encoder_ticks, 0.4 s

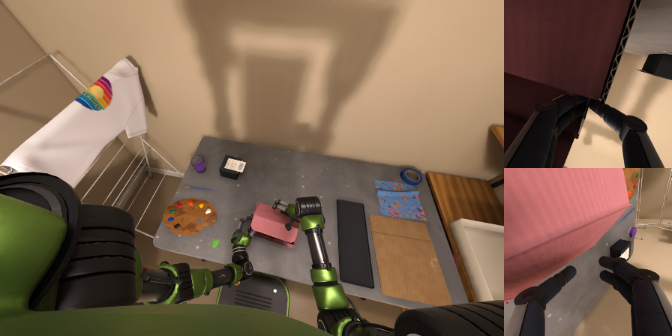R joints -17 -8 103 -2 -88 -53, 454 -44 937, 32 60 -73, 18 72 67, 33, tips 0 -26 146, 12 24 147, -12 24 146. L joints -58 -8 48 -96 -82 59, 408 74 875, 95 -30 6, 30 94 -14, 0, tips 0 8 144, 12 -4 145, -12 -8 147. Torso joints 791. Base. Camera 100 14 1785, 54 12 -83, 21 -98 0
1858,1954,3220,2021,1052,1447,33,0,-26,146,12,24,147,-12,24,146,1392,1953,2597,952,1118,2715,0,0,8,144,12,-4,145,-12,-8,147,791,0,0,2048

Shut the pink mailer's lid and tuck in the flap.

1904,2017,3099,2081,1105,1225,33,0,-26,146,12,24,147,-12,24,146,1391,1953,2596,952,1117,2718,0,0,-4,139,12,9,137,-12,7,139,791,0,0,2048
